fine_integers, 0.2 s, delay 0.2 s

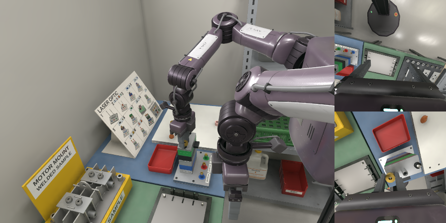R 462 -188 171, 0 0 -100, -45 -89 0, 26. L 323 130 303, 0 0 -100, 0 100 0, 110. Base. Camera 387 491 782, 15 -82 -56, -99 -12 -9
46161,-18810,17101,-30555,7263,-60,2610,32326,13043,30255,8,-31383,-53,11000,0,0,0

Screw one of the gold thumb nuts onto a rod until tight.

45966,-18641,17114,-24627,19521,4,10,32314,13079,30297,8,-31393,-37,11000,-20,-5,2
